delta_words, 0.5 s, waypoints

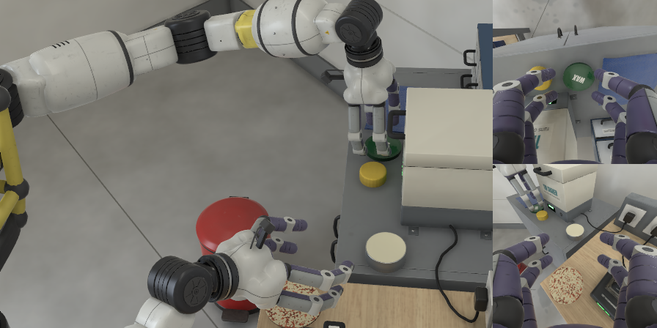R 19 1194 947, 70 50 51, 59 0 -81, 113, tips 29 -70 235, 29 69 235, -29 70 234, -29 -70 234. L 202 1288 1404, 14 99 -1, 31 -3 95, 86, tips 30 55 235, 29 -56 234, -29 -55 234, -29 56 234. Camera 1353, -7 69 72, 100 10 0

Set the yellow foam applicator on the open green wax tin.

R right 0 tipaway 0 open 1t500500500i500500500m500499500r500500500 L left 34 up 31 near 67 tipnear 5 ccw 9 tipright 13 close 9t500493500i500507500m500507500r500493500
